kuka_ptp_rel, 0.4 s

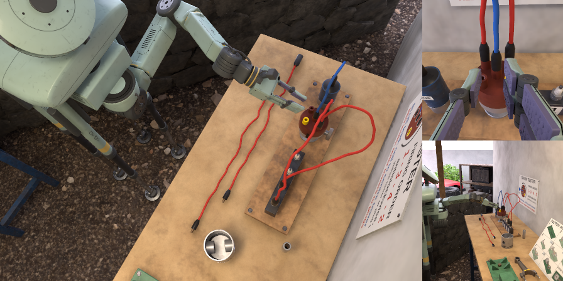R joints -97 97 68 127 117 53 -47, 749 214 192, 91 9 -40, 7 -100 -5, 26. Torso joints 586. Camera 860 -307 1145, -28 28 -92, 87 48 -11

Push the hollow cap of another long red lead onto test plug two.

PTP_REL {A1 -6.79, A2 7.04, A3 0.98, A4 -2.82, A5 -12.17, A6 -2.55, A7 30.17}
GRIP(31.8)
SET_torso({t1 -1.3})
